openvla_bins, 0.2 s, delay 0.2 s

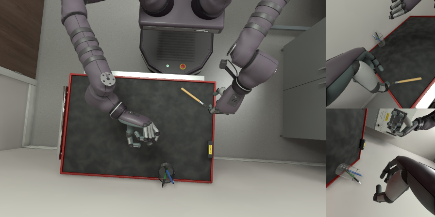R -67 141 792, 19 96 22, 98 -19 -3, 9, tips 16 24 121, 16 61 122, 7 35 80, -9 32 70, -22 32 62. L 193 -28 853, -16 0 99, 38 -92 6, 23, tips 15 -11 140, 15 -63 141, 7 -35 80, -9 -32 70, -22 -31 63. Camera 1011, -1 -9 -100

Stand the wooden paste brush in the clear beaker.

126 125 126 128 128 128 21 128 128 128 128 128 128 128 128 128 128 128 128 128 128 128 120 124 155 130 120 141 28 128 129 128 128 131 127 128 128 127 128 128 128 128 128 127
